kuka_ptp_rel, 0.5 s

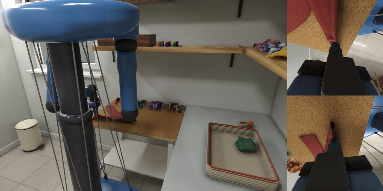R joints -28 -12 113 -2 -96 113, 349 -84 841, 10 1 -99, -99 -8 -10, 4. L joints -8 -23 121 -1 -93 -78, 310 191 840, 10 1 -100, -99 -8 -10, 2. Torso joints 737. Base. Camera -753 -609 1460, 88 32 -35, 34 -94 -2

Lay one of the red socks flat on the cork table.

R: PTP_REL {A1 -1.64, A2 2.02, A3 3.77, A4 -1.14, A5 -5.73, A6 6.84}
R: GRIP(6.2)
L: PTP_REL {A1 3.02, A2 4.69, A3 2.26, A4 0.90, A5 -6.14, A6 -8.39}
L: GRIP(0.0)
SET_base({forward -0.2, left 0.2, turn_left 0.04})
